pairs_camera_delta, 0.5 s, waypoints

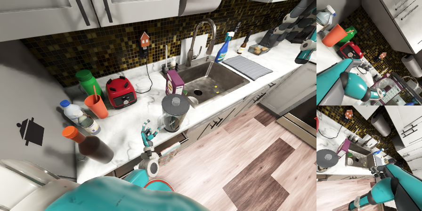R 183 -86 147, 0 63 78, 29 -74 60, 63, tips 10 -8 81, 14 69 82, 3 70 83, -8 70 80, -19 69 68. L -22 85 459, 56 -79 25, 81 46 -37, 46, tips 10 -3 82, 16 -59 83, 4 -59 83, -6 -26 44, -14 -26 40. Camera 562, 0 -63 -78

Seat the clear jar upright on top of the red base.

R: position x=+0 y=+0 z=+0 rotation rx=-0.1 ry=+0.1 rz=+0.0 | L: position x=+23 y=-15 z=+14 rotation rx=+0.4 ry=-0.4 rz=+0.4 grip=-12 thumb thumb_x=+0 thumb_y=-6 thumb_z=+0 index index_x=+0 index_y=+7 index_z=+0 middle middle_x=+0 middle_y=+9 middle_z=+0 ring ring_x=+0 ring_y=+0 ring_z=+0 little little_x=+0 little_y=-1 little_z=-1
